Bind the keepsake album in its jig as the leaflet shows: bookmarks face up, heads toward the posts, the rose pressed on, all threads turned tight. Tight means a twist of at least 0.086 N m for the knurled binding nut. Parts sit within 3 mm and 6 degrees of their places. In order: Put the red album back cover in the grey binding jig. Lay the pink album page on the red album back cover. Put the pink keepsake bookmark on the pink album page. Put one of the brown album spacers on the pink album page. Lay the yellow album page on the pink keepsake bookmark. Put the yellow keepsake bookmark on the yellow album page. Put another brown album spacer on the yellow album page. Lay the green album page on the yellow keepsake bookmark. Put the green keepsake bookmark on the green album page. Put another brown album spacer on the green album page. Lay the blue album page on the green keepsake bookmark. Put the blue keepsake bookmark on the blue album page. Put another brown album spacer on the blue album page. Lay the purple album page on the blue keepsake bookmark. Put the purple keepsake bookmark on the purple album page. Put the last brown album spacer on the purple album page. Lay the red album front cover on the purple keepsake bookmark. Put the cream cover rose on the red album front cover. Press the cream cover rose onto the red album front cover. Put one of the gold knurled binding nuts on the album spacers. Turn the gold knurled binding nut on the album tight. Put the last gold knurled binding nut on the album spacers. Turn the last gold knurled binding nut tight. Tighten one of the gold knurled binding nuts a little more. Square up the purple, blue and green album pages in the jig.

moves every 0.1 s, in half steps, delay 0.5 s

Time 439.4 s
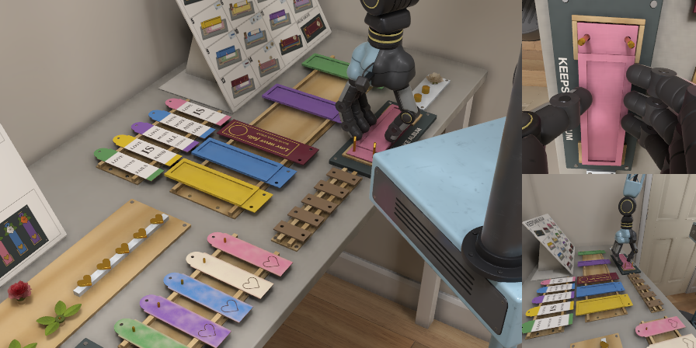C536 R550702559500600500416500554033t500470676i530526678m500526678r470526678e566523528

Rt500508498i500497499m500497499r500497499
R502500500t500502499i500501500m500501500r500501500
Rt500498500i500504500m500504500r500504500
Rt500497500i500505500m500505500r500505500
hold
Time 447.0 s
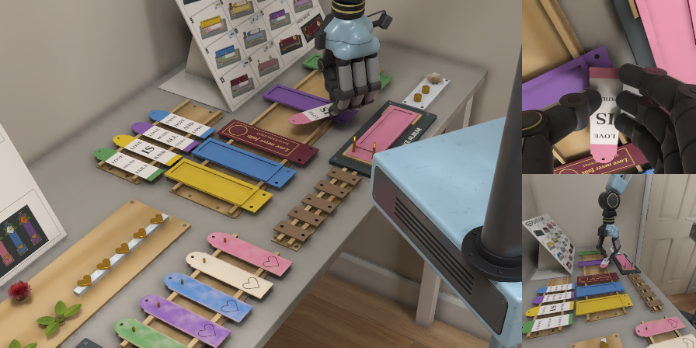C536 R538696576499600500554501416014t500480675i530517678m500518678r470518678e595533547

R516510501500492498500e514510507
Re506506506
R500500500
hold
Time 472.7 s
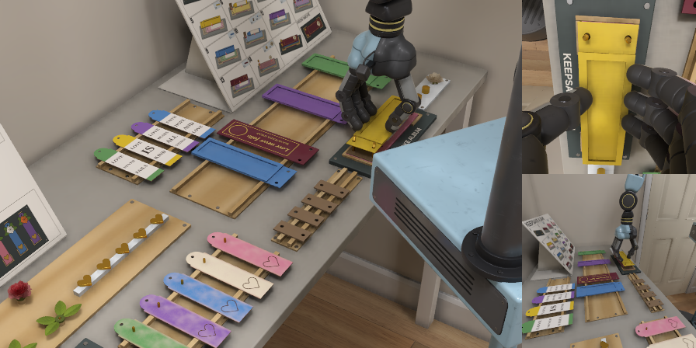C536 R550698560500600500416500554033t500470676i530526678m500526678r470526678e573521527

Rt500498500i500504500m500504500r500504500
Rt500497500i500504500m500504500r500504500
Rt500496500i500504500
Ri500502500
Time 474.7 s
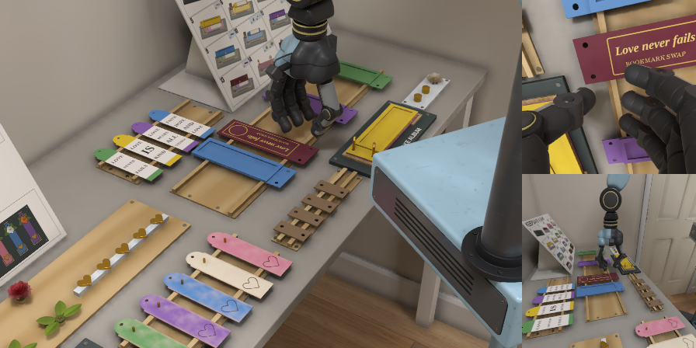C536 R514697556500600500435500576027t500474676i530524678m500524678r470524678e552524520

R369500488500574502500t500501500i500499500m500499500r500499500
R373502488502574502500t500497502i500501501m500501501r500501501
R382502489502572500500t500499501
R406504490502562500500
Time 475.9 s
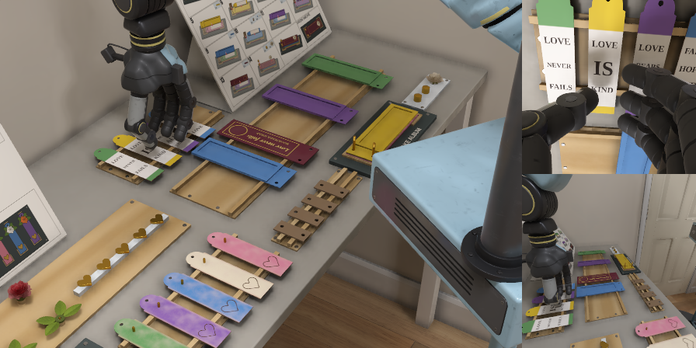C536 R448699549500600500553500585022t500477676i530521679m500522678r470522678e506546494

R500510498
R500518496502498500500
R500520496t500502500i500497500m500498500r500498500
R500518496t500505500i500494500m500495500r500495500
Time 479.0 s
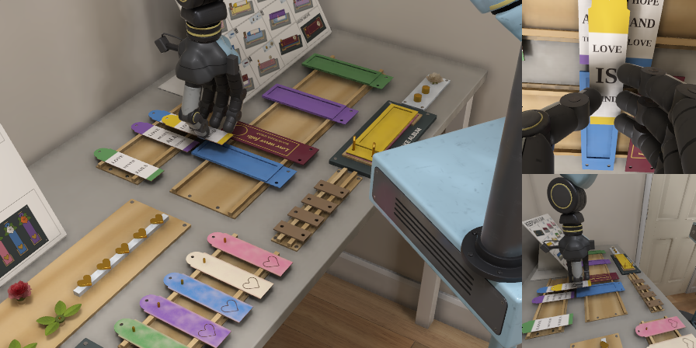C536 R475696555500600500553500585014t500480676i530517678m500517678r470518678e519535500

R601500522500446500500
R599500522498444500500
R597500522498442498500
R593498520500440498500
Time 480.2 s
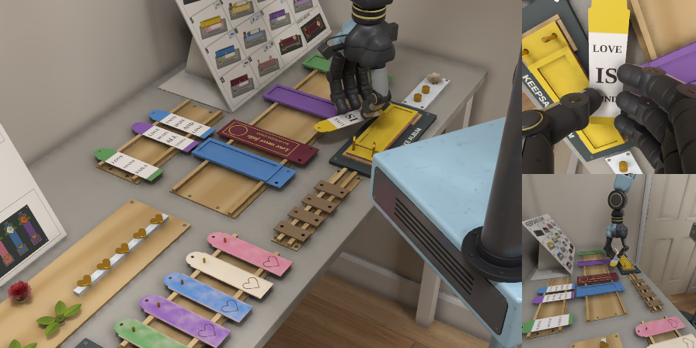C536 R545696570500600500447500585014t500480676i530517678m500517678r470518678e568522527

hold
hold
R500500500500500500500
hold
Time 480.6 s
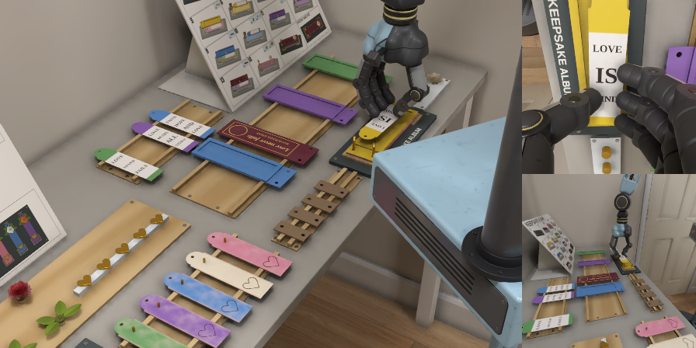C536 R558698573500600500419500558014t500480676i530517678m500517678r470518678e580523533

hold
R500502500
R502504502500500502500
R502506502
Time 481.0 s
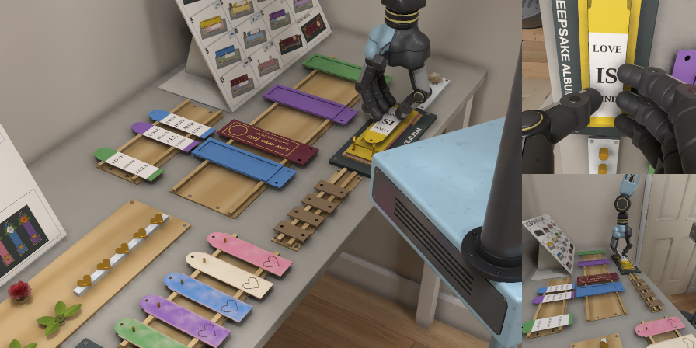C536 R559700573501600500417501555014t500480676i530517678m500517678r470518678e580524534

hold
R500502500t500501499i500499499m500499500r500499500
Rt500499500i500502499m500502500r500501500
Rt500497500i500504499m500503500r500503500
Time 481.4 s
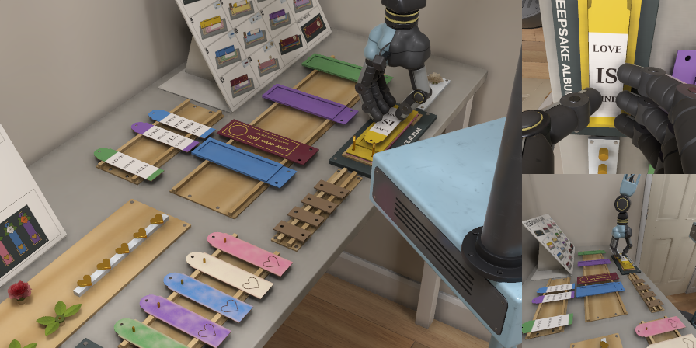C536 R559700573500600500416500555014t500480676i530517678m500517678r470518678e580524535

Ri500504500
hold
hold
hold
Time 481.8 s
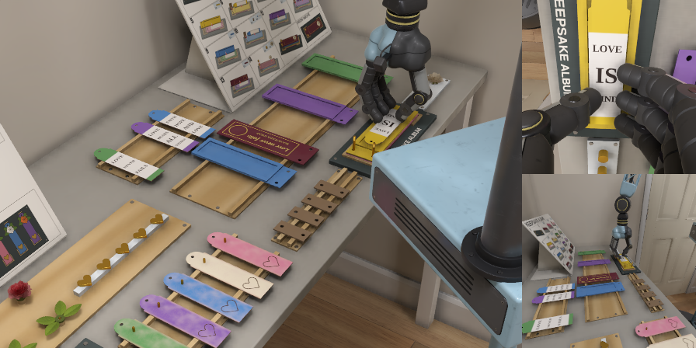C536 R559701573500600499416500555014t500480676i530517678m500517678r470518678e580525535

R500490498
R496480496502496500500
R489468481502482500500
R476462460500468500500t500502500i500499500m500499500r500499500
R462462439500450500500t500501500i500500501m500500501
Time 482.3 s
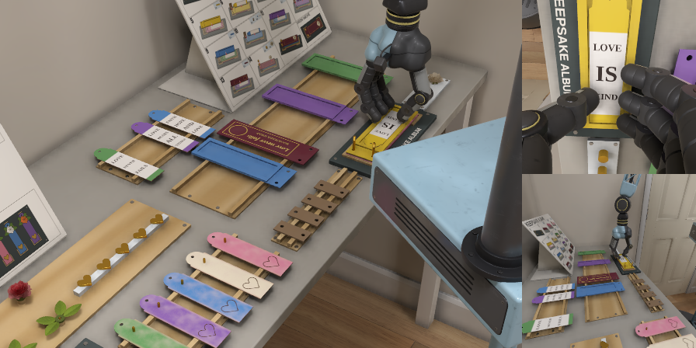C536 R559701573500600500416500555020t500477676i530520678m500520678r470521678e580525535

R453470421500434500500t500503499i500499500m500499500
R442482406498420500500t500501500
R436494398498412500500
R433500392500408500500t500502500i500498500m500498500r500499500
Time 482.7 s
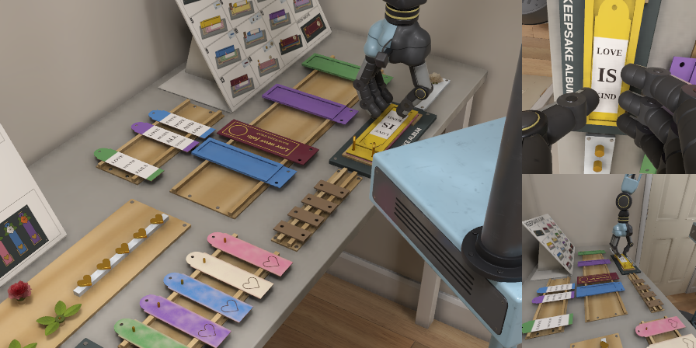C536 R557695569499600500410499545020t500477676i530520678m500520678r470521678e581520529

R433504390500408500500t500501500i500499500m500499500
R436512396498414500500t500499500m500501500r500501500
R442522406498422500500t500502500i500499500m500499500r500499500
R451528423498434502500t500501500
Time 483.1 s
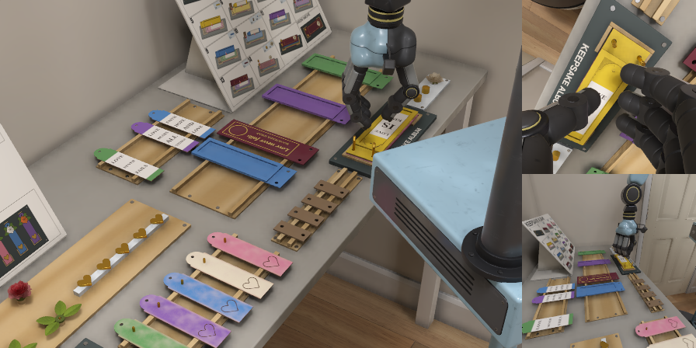C536 R545691551500600500400500491017t500479675i530520678m500520678r470520678e579515520

R464530438498448502500t500501500m500499500r500500501
R478526465498468500500t500502500i500498500m500499500r500499500
R489518483500486500500t500500501i500499500m500499500r500499500
R496508496t500501500
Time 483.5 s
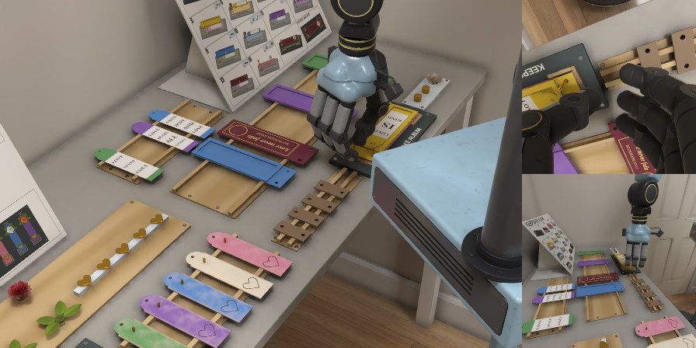C536 R533692531500600501421501438016t500480675i530519678m500519678r470519678e571514515

Rt500502499i500499499m500498499r500498499
Rt500501500i500499500m500499500r500498500
Rt500499500
R500502500t500499501
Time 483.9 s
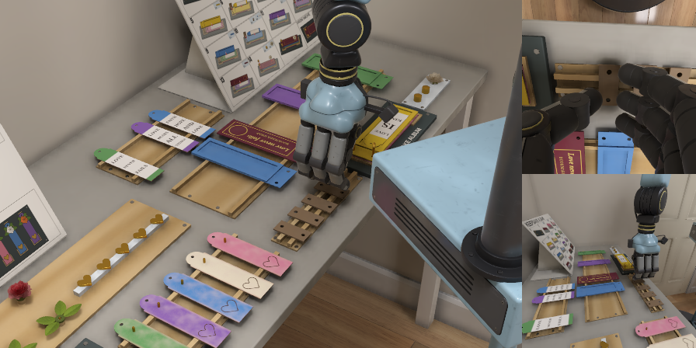C536 R526698520500600500445500416014t500481675i530517678m500518678r470519678e559518515

R500506500
R498512502
R498518502498500500500
R500520500t500502500i500499500m500499500r500498500
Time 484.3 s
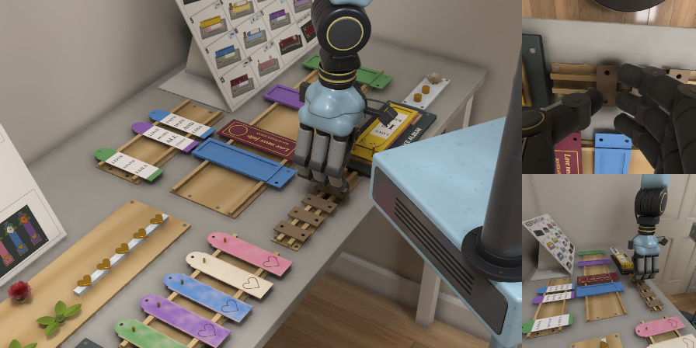C536 R526699520500600501446500416011t500482675i530516678m500517678r470517678e557518514

R500518502t500506500i500495500m500495500r500495500
R498514500
R500508500t500506500i500495500m500495500r500495500
Rt500506500i500495500m500495500r500495500
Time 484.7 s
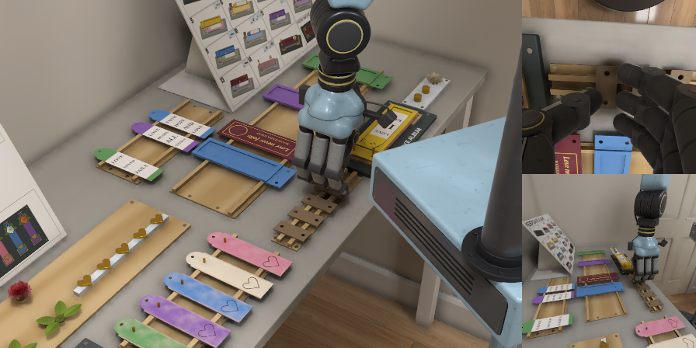C536 R525701520500600500446500416012t500481676i530516678m500517678r470517678e555520516

R500504498t500501500i500500499m500499500r500499500
Rt500503498i500498499m500499499r500498499
R500500500t500506497i500497498m500498498r500497498
R500494500t500509496i500496498m500496498r500496498
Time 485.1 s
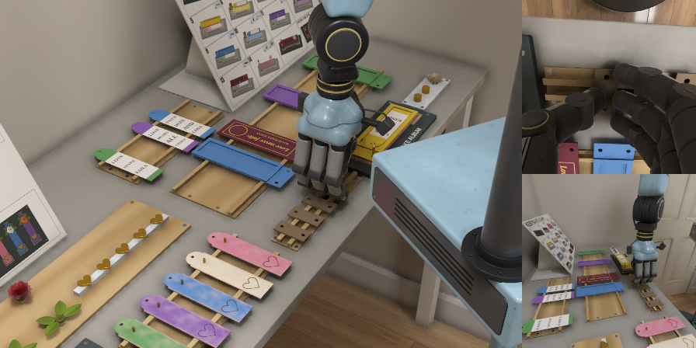C536 R525704520500600500446500416004t500486676i530512678m500513678r470513678e551522516

R502488500
R502486498
R500492500
hold
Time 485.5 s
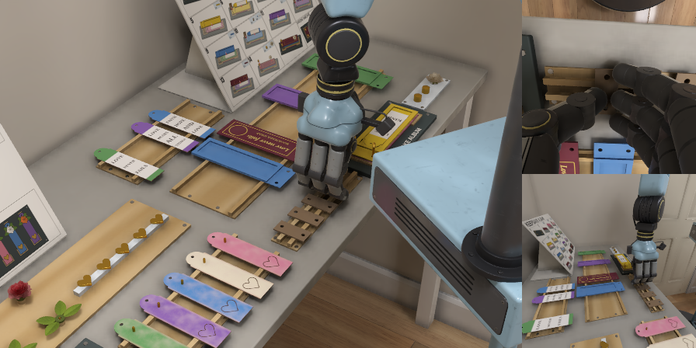C536 R525704520500600500446500416003t500486676i530512678m500512678r470512678e551522516

hold
hold
R502490500
R504480504
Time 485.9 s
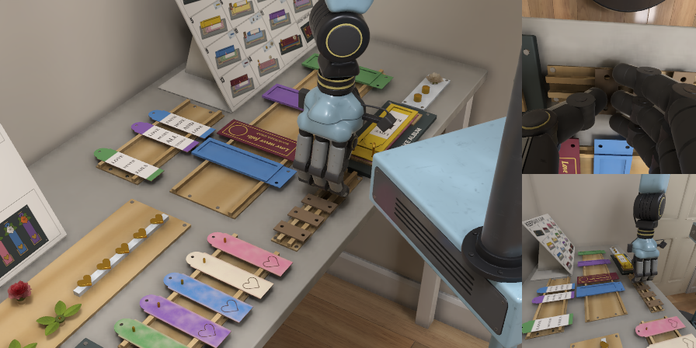C536 R526702520500600500446500416003t500486676i530512678m500512678r470512678e554521516

R511468517e548480497
R520464533e557476494
R533466550e558480498
R542474563e556484504
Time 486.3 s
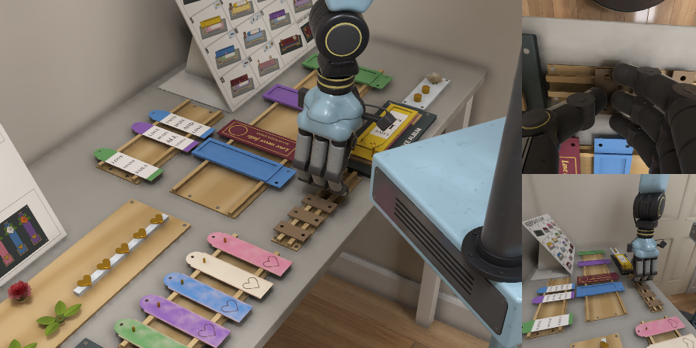C536 R525702520500600500446500416003t500486676i530512678m500512678r470512678e554520516

R546486569
R544496569500498500500
R540504563
R533506550
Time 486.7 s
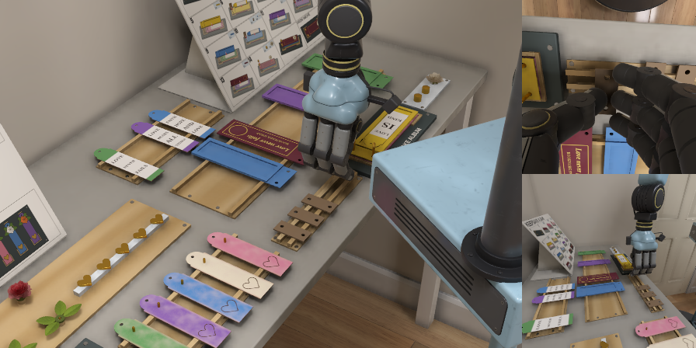C536 R530694526500600500446500416003t500486676i530512678m500512678r470512678e566516515

R520506531
R509504515
R504502506
hold
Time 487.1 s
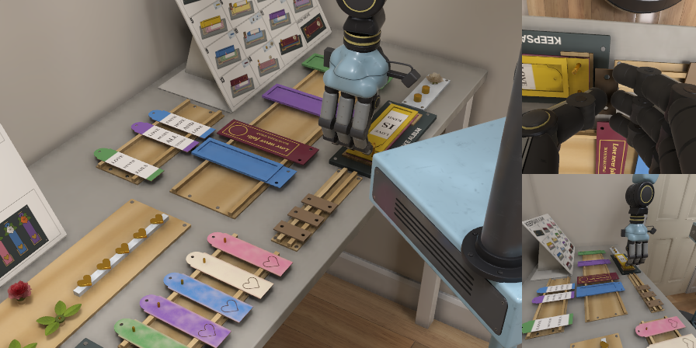C536 R539692541500600499447499416003t500486676i530512678m500512678r470512678e576516520

hold
hold
hold
hold
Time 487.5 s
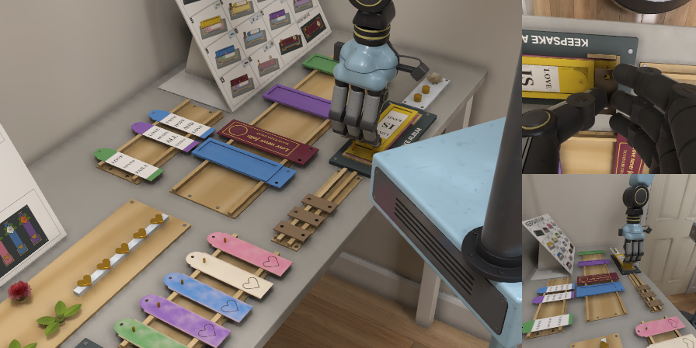C536 R542693545500600499447499415003t500486676i530512678m500512678r470512678e579517523

R500502500502502500500
R498506500
R498508498500500500500
R500510500
R502512500
R500500500
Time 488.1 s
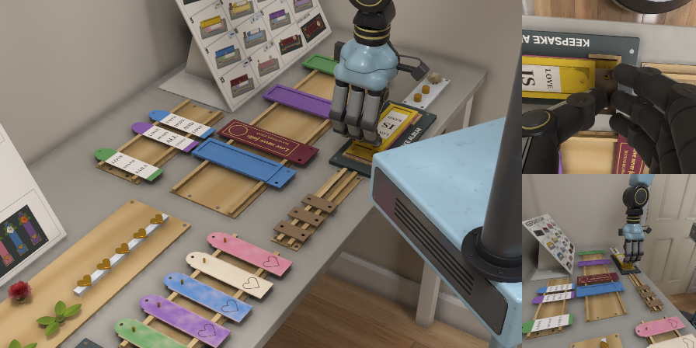C536 R542693545500600500446500416003t500486676i530512678m500512678r470512678e578517523

hold
hold
hold
hold
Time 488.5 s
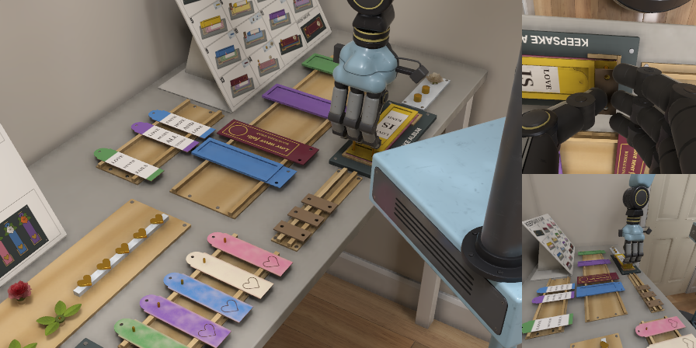C536 R541694545500600500446500416003t500486676i530513678m500513678r470512678e577517523

hold
R502498500
R502496500
R502496500
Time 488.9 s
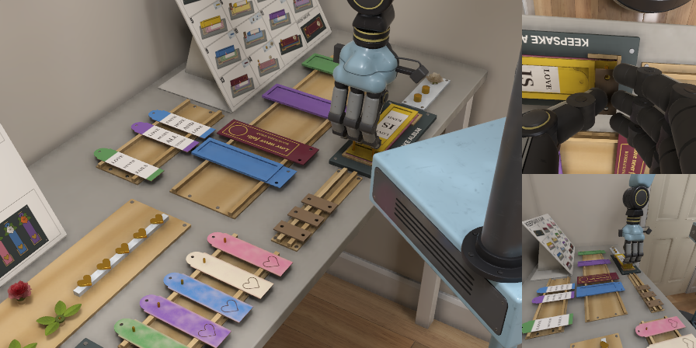C536 R541694545500600500446500416003t500486676i530512678m500513678r470512678e577517523

R502496500
hold
hold
hold
hold
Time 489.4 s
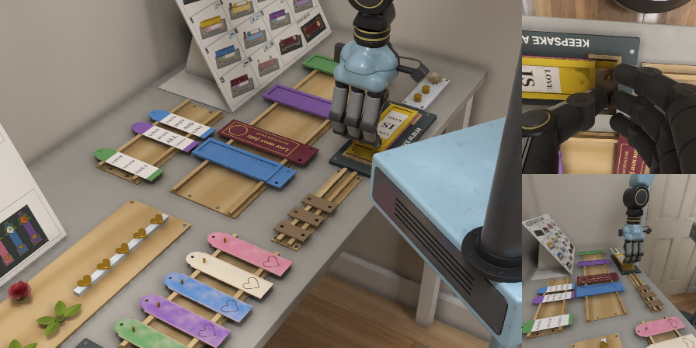C536 R542694545500600500446500416003t500486676i530512678m500513678r470512678e578517523

R500500502
R498502502
R498506500
R500508500
R500510500
R500510500
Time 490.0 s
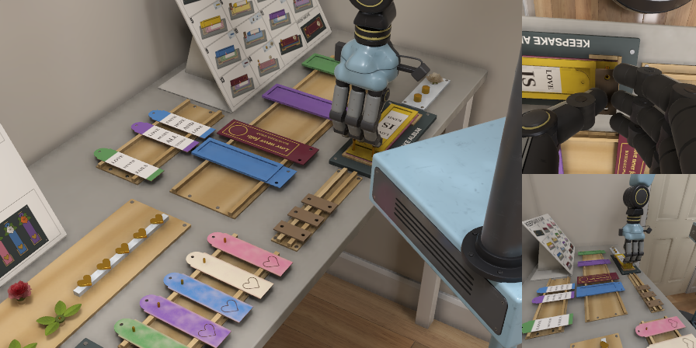C536 R542693545500600500446500416003t500486676i530512678m500513678r470512678e578517523

R500510500
R502510500
R500510500
R500510500
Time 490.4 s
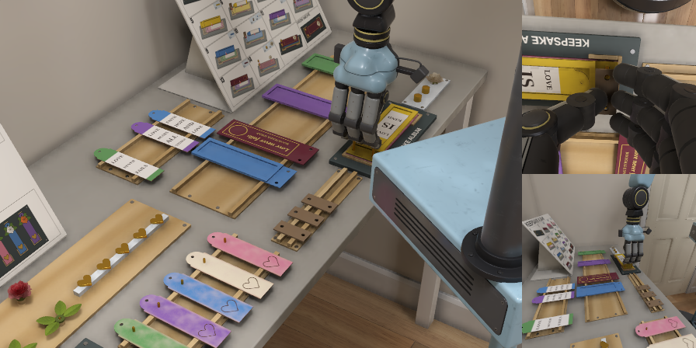C536 R542695545500600500446500416003t500486676i530512678m500513678r470512678e577518524

R500510500
R502510500
R500510500
R500508500
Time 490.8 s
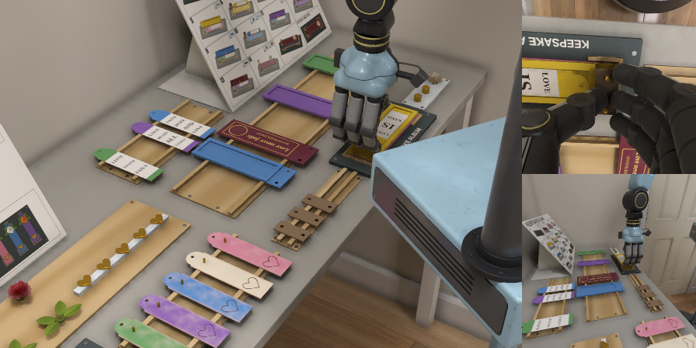C536 R542697545500600500446500416003t500486676i530512678m500513678r470512678e575519525

R500510500
R500510500
hold
hold
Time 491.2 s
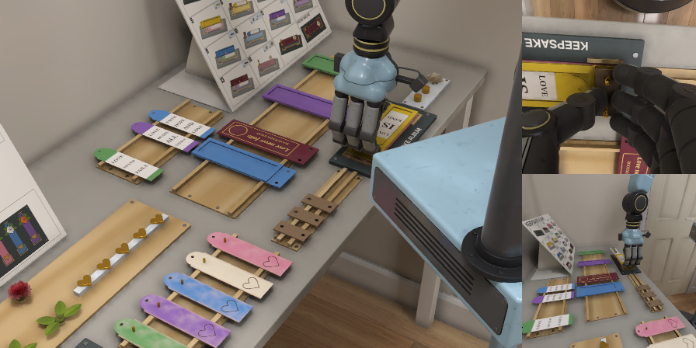C536 R542700545500600500446500416003t500486676i530512678m500513678r470512678e573520527

hold
R502500500t500507497i500496499m500497499r500496498
R502498502t500502498i500499499m500500499r500499499
R502490500t500497500i500503500m500503500r500503500
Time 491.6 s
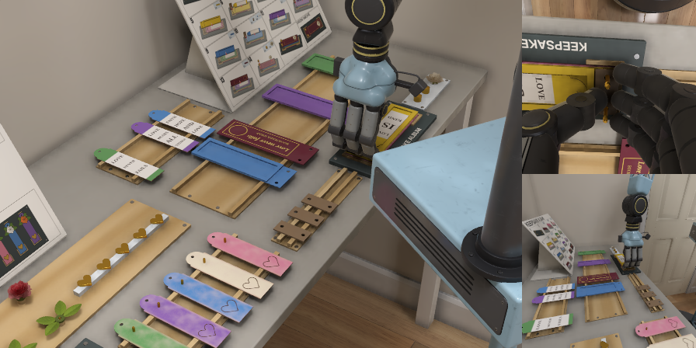C536 R542701545500600500446500416003t500486676i530512678m500513678r470512678e571521528

R500480502t500498500i500501500m500501500r500501500
R499470508t500494500i500505500m500504500r500505500
R501464522t500492500i500507500m500507500r500507500
R503468546t500489500i500510500m500510500r500510500
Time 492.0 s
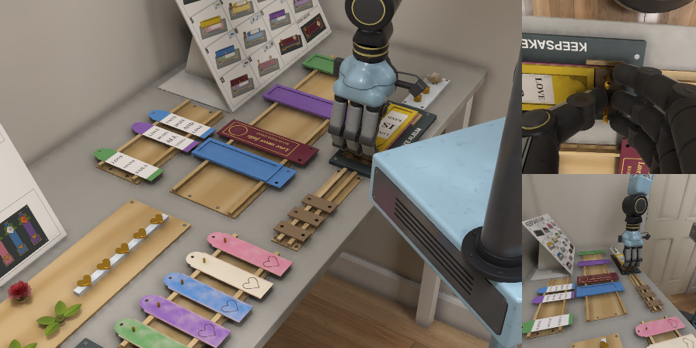C536 R542701545500600500446500416003t500486676i530513678m500513678r470513678e571521528

R505476572498500500500t500488500i500511500m500512500r500511500
R504488600t500488500i500512500m500512500r500512500
R505498619t500490500i500509500m500509500r500509500
R506502633
